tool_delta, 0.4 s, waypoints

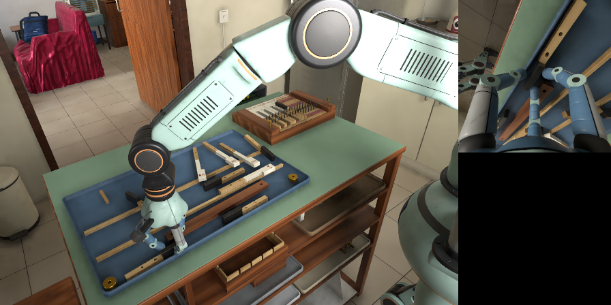R -159 563 498, 0 100 0, -61 0 79, 32, tips 0 -24 147, 21 12 147, -21 12 147. Base. Camera 1415, -3 55 84, 100 5 0

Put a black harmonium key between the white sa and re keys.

R500500500500500500489t500506500i494498500m506497500 B500500500
